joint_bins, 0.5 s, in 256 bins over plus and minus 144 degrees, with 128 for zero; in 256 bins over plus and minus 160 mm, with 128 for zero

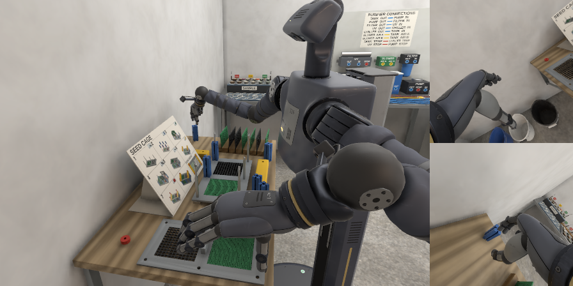R joints 10 56 20 81 17 -84 50, 440 -722 152, 2 -7 -100, 29 -96 7, 48, tips 15 15 124, 23 79 125, 7 79 126, -10 40 66, -21 39 59. L joints -60 60 89 122 104 -66 -14, 360 470 342, 29 -9 -95, -91 27 -30, 96, tips 15 12 123, 21 -106 124, 4 -106 125, -13 -107 122, -28 -104 102. Torso joints 699. Base. Camera 379 770 647, -3 -92 -40, -100 5 -3

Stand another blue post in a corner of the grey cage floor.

140 129 122 108 130 137 120 129 128 128 128 128 128 128 128 128 128 128 128 128 128 128 128 128 128 128 128 128 128 128 255 128 128 128 128 128 128 128 128 128 128 128 128 128 128 128 128 128 128 128
